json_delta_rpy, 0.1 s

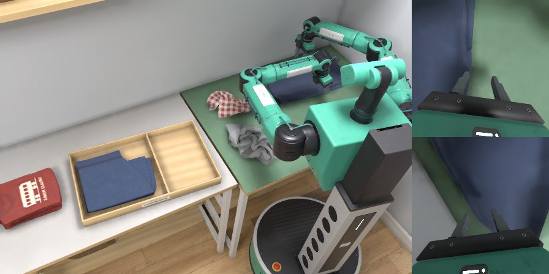R 787 -158 873, 0 10 -99, -99 -11 -1, 53. L 535 -182 869, 4 -34 -94, -99 -11 0, 53. Base. Camera -691 790 2166, 62 -18 -76, -25 -97 3

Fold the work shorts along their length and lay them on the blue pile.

{"right": {"position": {"x": 1.2, "y": -0.8, "z": -1.3}}, "left": {"position": {"x": 1.3, "y": -0.7, "z": -1.0}}, "base": {"forward": 11.7, "left": -8.6, "turn_left": 0.1}}
